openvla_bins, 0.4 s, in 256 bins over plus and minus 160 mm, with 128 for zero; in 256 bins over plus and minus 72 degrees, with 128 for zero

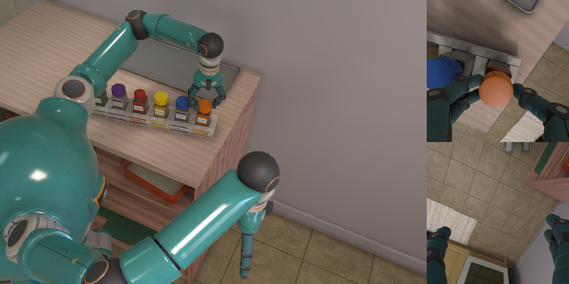R 57 203 884, -8 65 76, -6 -76 64, 126, tips 0 -75 146, 12 74 147, -12 74 147. L -25 -122 1356, -8 65 76, 100 2 9, 37, tips 0 26 145, 12 -27 146, -12 -28 147. Base. Camera 1947, 8 -65 -76

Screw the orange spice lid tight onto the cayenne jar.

128 128 128 128 128 128 255 128 128 128 128 128 128 128 128 128 127 130 127 122 178 188 44 128 127 128 128 128 128 128 128 128 128 128 128
